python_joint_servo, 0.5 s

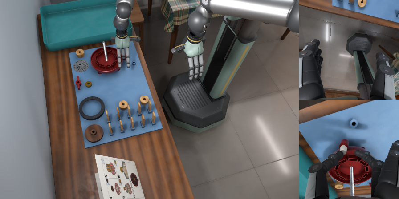R joints 94 12 -124 74 -60 11 81, 590 -108 95, 0 -2 -100, 30 95 -2, 26, tips 0 -23 143, 23 99 133, 0 21 146, -23 99 133. L joints -36 134 48 129 -68 27 -105, 415 248 347, 0 0 -100, 0 -100 0, 126, tips 0 76 145, 23 -74 147, 0 -74 147, -23 -74 147. Torso joints 808. Base. Camera 864 776 1183, -23 -44 -87, -91 40 4
right.servo_j([1.635, 0.213, -2.159, 1.289, -1.050, 0.200, 1.416])
right.gripper.move(0.026)
right.move_thumb(0.000, -0.023, 0.143)
right.move_index(0.023, 0.099, 0.133)
right.move_middle(0.000, 0.021, 0.146)
right.move_ring(-0.023, 0.099, 0.133)
left.servo_j([-0.635, 2.342, 0.829, 2.250, -1.189, 0.469, -1.837])
left.gripper.move(0.126)
left.move_thumb(0.000, 0.076, 0.145)
left.move_index(0.023, -0.074, 0.147)
left.move_middle(0.000, -0.074, 0.147)
left.move_ring(-0.023, -0.074, 0.147)
torso.move(0.808)
base.move(0.000, 0.000, 0.000)

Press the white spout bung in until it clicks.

right.servo_j([1.593, 0.206, -2.164, 1.258, -1.006, 0.193, 1.400])
right.gripper.move(0.027)
right.move_thumb(0.000, -0.024, 0.147)
right.move_index(0.023, 0.103, 0.128)
right.move_middle(0.000, 0.020, 0.146)
right.move_ring(-0.023, 0.103, 0.128)
left.servo_j([-0.638, 2.349, 0.828, 2.235, -1.189, 0.476, -1.847])
torso.move(0.806)
